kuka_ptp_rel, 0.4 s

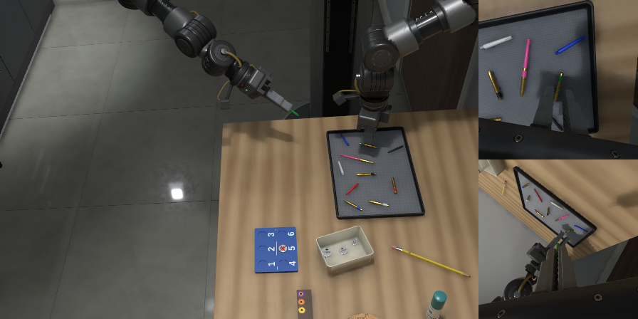R joints 89 45 -106 109 -22 10 -165, 534 -93 153, 14 81 -57, -57 -41 -72, 3. L joints 97 14 -116 97 -65 4 -110, 514 121 44, 0 0 -100, -98 21 0, 14. Torso joints 690. Camera 1509 87 1106, -62 -21 -75, -20 97 -10

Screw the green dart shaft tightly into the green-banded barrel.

R: PTP_REL {A1 0.01, A2 0.04, A3 0.00, A4 0.08, A5 0.00, A6 -0.05, A7 0.00}
R: GRIP(0.0)
L: PTP_REL {A1 -2.34, A2 -0.40, A3 -0.98, A4 -1.48, A5 1.29, A6 -1.77, A7 -0.97}
